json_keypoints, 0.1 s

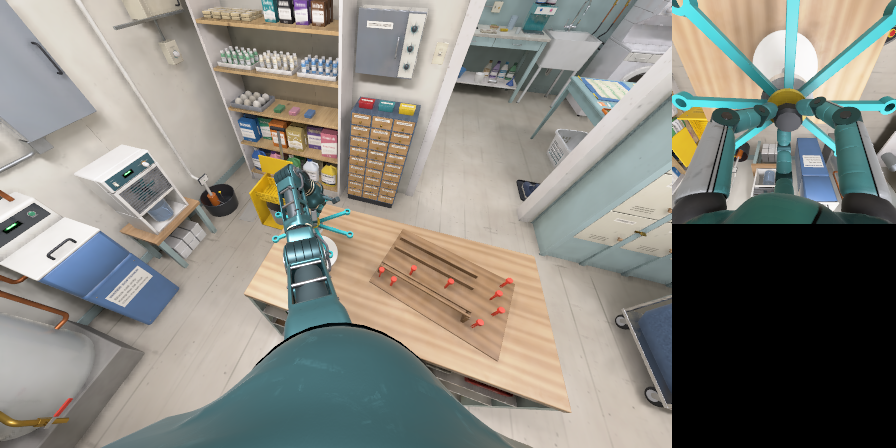R 650 125 1055, 0 1 -100, -72 69 1, 27, tips 0 -17 151, 22 12 152, -20 12 151. Base. Head 3 52. Camera 105 5 1713, 62 4 -79, 6 -100 0
{"arm": {"points": [650.2, 123.3, 1174.5, 666.9, 108.7, 1054.3, 632.9, 141.0, 1054.7], "thumb": [0.0, -17.3, 151.1], "index": [21.6, 12.5, 151.6], "middle": [-19.9, 11.5, 151.3]}, "base": [0.0, 0.0, 0.000], "head": [0.059, 0.905]}

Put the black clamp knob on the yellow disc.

{"arm": {"points": [649.8, 122.2, 1173.4, 656.2, 109.7, 1053.2, 641.8, 138.1, 1053.6], "thumb": [0.0, 4.7, 138.1], "index": [-10.4, -9.5, 127.6], "middle": [9.1, -7.5, 131.3]}, "head": [0.058, 0.905]}
